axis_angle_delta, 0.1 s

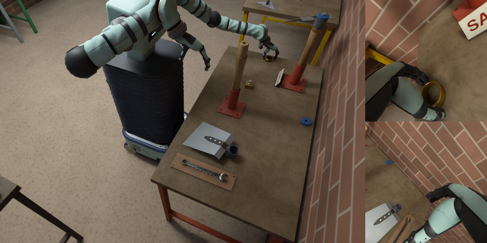R 411 -276 1126, -1 0 -100, 100 0 -1, 81, tips 13 -10 103, 18 89 104, 3 90 105. L 611 491 680, 0 -1 -100, -91 -41 0, 58, tips 13 -4 104, 18 -76 106, 4 -75 105. Base. Camera 680 -907 1657, -28 56 -78, 91 42 -3

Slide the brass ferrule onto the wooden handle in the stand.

right position: 0.0 0.0 0.0; rotation: 0.99 -0.17 -0.02 0.1
left position: 0.0 0.0 -0.5; rotation: 0.24 -0.97 -0.08 0.1; gripper: 5.0; thumb: 0.0 -0.5 0.0; index: 0.0 0.4 0.0; middle: 0.0 0.5 0.0
base: 0.0 0.0 0.0
